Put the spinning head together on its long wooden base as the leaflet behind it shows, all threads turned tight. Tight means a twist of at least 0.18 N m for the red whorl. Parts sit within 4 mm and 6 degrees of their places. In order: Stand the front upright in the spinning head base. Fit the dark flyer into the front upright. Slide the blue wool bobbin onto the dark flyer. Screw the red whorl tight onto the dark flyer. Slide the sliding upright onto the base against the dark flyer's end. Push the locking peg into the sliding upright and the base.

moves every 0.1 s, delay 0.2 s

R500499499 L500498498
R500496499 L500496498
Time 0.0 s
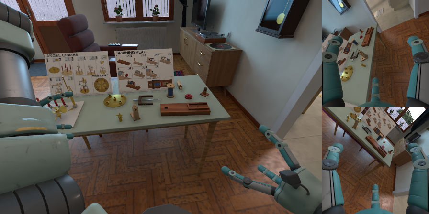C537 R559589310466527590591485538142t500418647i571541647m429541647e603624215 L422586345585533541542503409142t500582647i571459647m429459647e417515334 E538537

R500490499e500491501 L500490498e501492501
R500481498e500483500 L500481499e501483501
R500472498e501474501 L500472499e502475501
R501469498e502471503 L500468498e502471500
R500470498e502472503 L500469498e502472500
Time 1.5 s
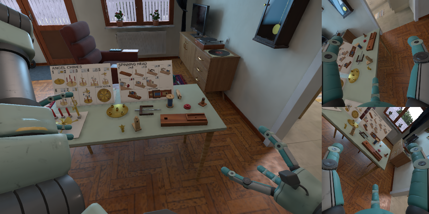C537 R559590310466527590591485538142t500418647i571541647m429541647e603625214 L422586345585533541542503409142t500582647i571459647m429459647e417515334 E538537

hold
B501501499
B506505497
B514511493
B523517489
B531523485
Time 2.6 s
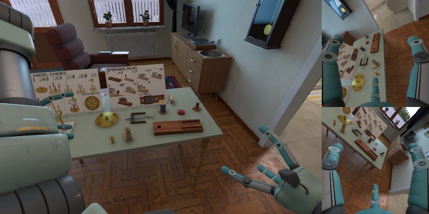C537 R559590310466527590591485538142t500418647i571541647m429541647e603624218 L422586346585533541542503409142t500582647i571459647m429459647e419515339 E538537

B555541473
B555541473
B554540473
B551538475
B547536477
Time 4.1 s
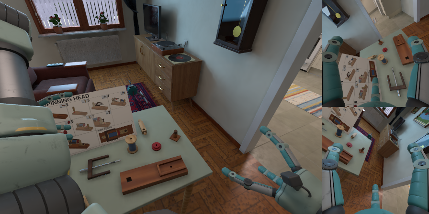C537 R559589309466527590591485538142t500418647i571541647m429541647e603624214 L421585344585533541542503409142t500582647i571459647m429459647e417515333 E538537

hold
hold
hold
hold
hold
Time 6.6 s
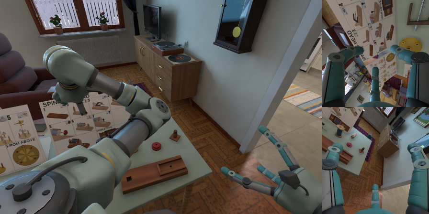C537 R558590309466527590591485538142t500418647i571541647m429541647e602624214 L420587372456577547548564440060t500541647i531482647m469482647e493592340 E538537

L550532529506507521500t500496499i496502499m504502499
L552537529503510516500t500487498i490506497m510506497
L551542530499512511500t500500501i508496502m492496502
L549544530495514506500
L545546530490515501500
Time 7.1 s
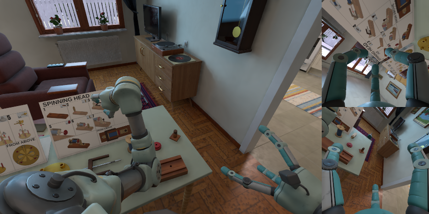C537 R558589309466527590591485538142t500418647i571541647m429541647e603624215 L442601386440556558517579442037t500530645i522487644m478487644e483628317 E538537

L541547530486516498500t500502501
L537548531482516495500
L533549530479517493500
L527548529476517491500
L521547528473517490500
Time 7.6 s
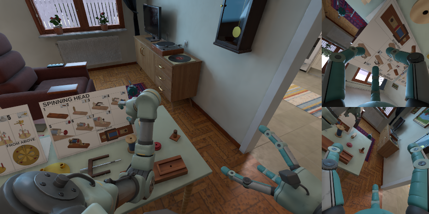C537 R558589310466527590591485538142t500418647i571541647m429541647e602624215 L462624400456570556503564423053t500535647i530483646m470483646e480630315 E538537

L516546528470516489500e495469537
L513546527469516489500e492463542
L509545524472514489500
L506543520477511491500
L502537513485507493500
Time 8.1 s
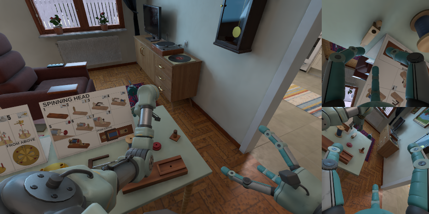C537 R558589309466527590591485538142t500418647i571541647m429541647e602624215 L471647411478594527488525404053t500535647i530483646m470483646e478617330 E538537

L500529508493504496500
L498517503
hold
L499499499
hold
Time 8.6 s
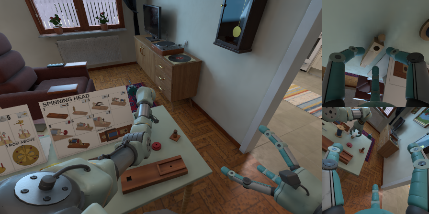C537 R558589309466527590591485538142t500418647i571541647m429541647e603624214 L472660415485598515483512402053t500535647i530483646m470483646e477610336 E538537

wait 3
L499496498
hold
hold
L499497498
hold
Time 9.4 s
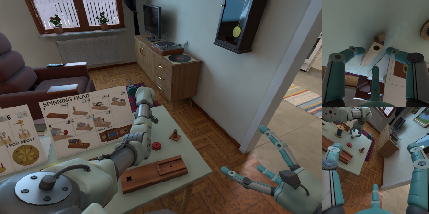C537 R558589309466527590591485538142t500418647i571541647m429541647e603624214 L471660415485598515483512402053t500535647i530483646m470483646e477610336 E538537

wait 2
L499503498
L498509498
L497515498499500500500
L497517499t500496500i497501500m503501500
L497515500t500495500i496502500m504502500
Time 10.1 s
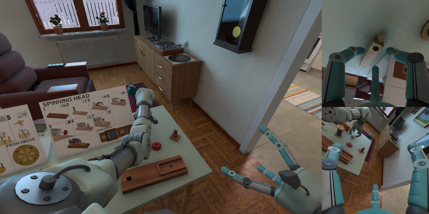C537 R558589309466527590591485538142t500418647i571541647m429541647e603624215 L471663415485598515483512402053t500535647i530483646m470483646e476611336 E538537

L498512501t500495500
L499507500t500495500i496502500m504502500
Lt500495500i496502500m504502500
Lt500495500
Lt500495500i499500500m504502500
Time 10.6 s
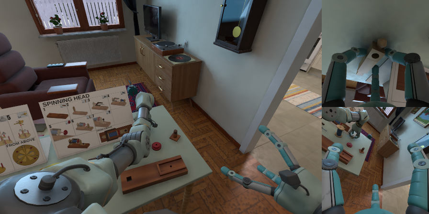C537 R558589309466527590591485538142t500418647i571541647m429541647e603624214 L470669415485598514483511402041t500527647i525485646m475485646e476610336 E538537

Lt500499500i501500500m504502500
Lm504502500
Lm504502500
Lt500501500m504502500
Lm505502500
L500497498m505502500
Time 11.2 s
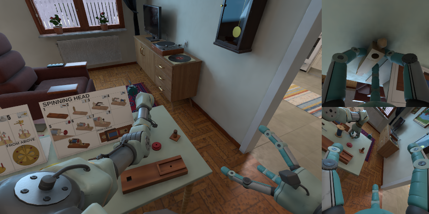C537 R558589309466527590591485538142t500418647i571541647m429541647e603624214 L470669415485598514483512402037t500525647i526485647m479488647e476610336 E538537

L500494498t500499500m501500500
L500490498t500494498i493504498m507503497
L499483498t500489496i486507495m512507493
L500477499t500486494i482510492m516509490e498496502
L500472499m514507492
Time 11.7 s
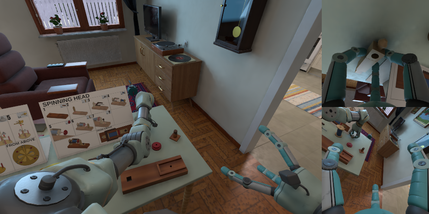C537 R558589309466527590591485538142t500418647i571541647m429541647e603624214 L470666415485598514483511402030t500522646i526486647m483492646e476610336 E538537

L499471499t500492497i481511492m512502495
L499474498m509497498
L500480498t500495498i482512492
L500488498i483512492m509495498
Li483513492m510495498
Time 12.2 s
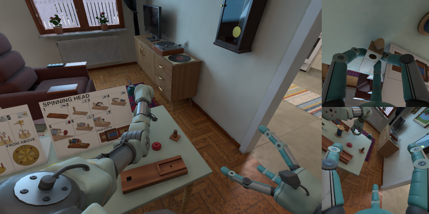C537 R558589309466527590591485538142t500418647i571541647m429541647e603624214 L470656415485598514483512402022t500516644i525485647m488499642e475609337 E538537

hold
hold
L503484499504507505500
L507469500508513511500m510494497
L512453501512521517500e509512489
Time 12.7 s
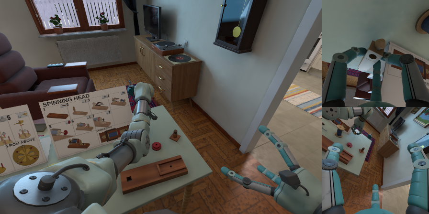C537 R558589309466527590591485538142t500418647i571541647m429541647e603624214 L470654415484598515481512403022t500516644i527486647m489498643e476609337 E538537

L514443502515525521500e507512489
L516438502516528523500i480510492m509502495e505512489
L516436502517528524500e504510490
L515437502517528524500e500509492
L514437502517528524500e496508494
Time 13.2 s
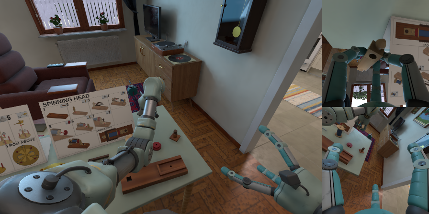C537 R558589309466527590591485538142t500418647i571541647m429541647e602624215 L475629418468583546441520422022t500516644i527486647m489499642e478615332 E538537

L513440501517528524500t500494497i482511492m509499496e490508495
L513442500518527524500e485509496
L512448496519526523500i482512492m509498497
L512453492521524522500t500495498
L511458489522523522500
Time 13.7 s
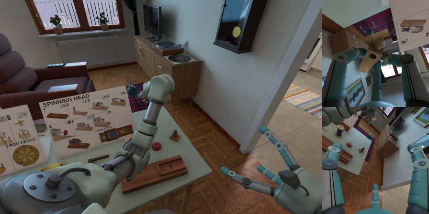C537 R558589309466527590591485538142t500418647i571541647m429541647e602624214 L482603420469553579409509459022t500516643i526485647m489499642e473619329 E538537

L511460487522522521500m509497497
L510461487523522521500i482512492e454509493
L510462487523522521500e448505495
L510465487523522522500e444500495
L510470486523522522500e443497494
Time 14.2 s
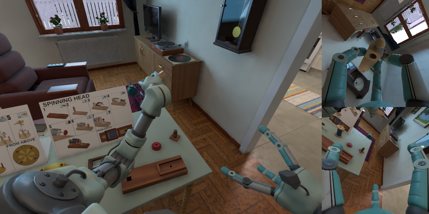C537 R558589309466527590591485538142t500418647i571541647m429541647e602624215 L487584416489514598402485491022t500516644i527486647m489499642e455625326 E538537

L510478486523520523500e442495491
L511486485524519525500
L511494485525518526500
L511499484525518527500i482512492m510496497
L509505484525518527500
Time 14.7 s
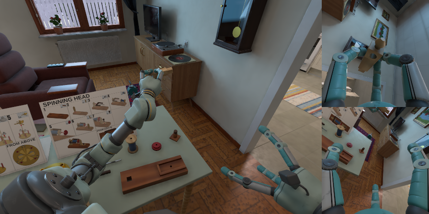C537 R558590310466527590591485538142t500418647i571541647m429541647e603624214 L493574410521480596414449508022t500516644i527486647m489499642e430623321 E538537

L506510483525517528500
L502520482523517530500
L498530481521517532500
L494538480520517534500
L490543478519516534500
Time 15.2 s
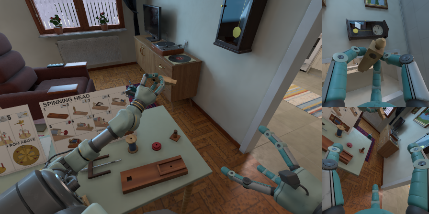C537 R558590310466527590591485538142t500418647i571541647m429541647e603624214 L496581402557466575447415502021t500516643i527486647m490499642e412619313 E538537

L486546473516516534500
L482546468514517533500
L478545462511518533500
L475543457509518532500
L474541453506517530500
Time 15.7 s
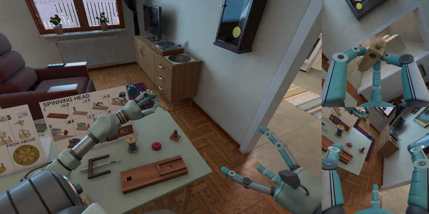C537 R559590310466527590591485538142t500418647i571541647m429541647e603624214 L490602390586488550494401487021t500515643i527486647m490499642e402619301 E538537

L474538449505515528500
L475534445503512525500
L475530442502509521500
L475526439501507518500
L475525438501506517500m509495497
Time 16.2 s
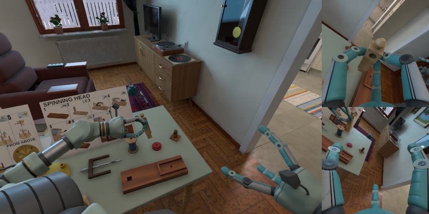C537 R559590310466527590591485538142t500418647i571541647m429541647e603624214 L478621367592523532531408477021t500515643i527486647m490499642e385605290 E538537

L476524439501506516500
L478524443500505515500e488491454
L482525454499504513500i480510492m508501496e499506459
L487526467498503511500e504512470
L494524482497502507500
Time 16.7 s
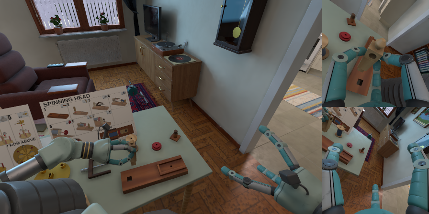C537 R559589310466527590591485538142t500418647i571541647m429541647e603624215 L467634342586545525551418474021t500515643i527486647m490498642e377599270 E538537

L499520494497501504500
L501512500i482512492m509498497
L501505500499500501500
Li483513492
hold
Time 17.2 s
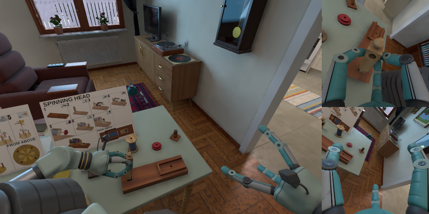C537 R559590310466527590591485538142t500418647i571541647m429541647e603624215 L466642338583551523556421475021t500515643i526485647m489500642e378602267 E538537

Lm510497497
L500498499
Li483513492
hold
L501499499
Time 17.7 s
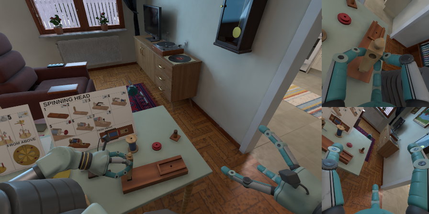C537 R559589310466527590591485538142t500418647i571541647m429541647e603624215 L466642338583552522556421476021t500515643i527486647m490500642e378601267 E538537

hold
hold
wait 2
L500501498500498500500
L501503498500497499500
L501504497500497499500
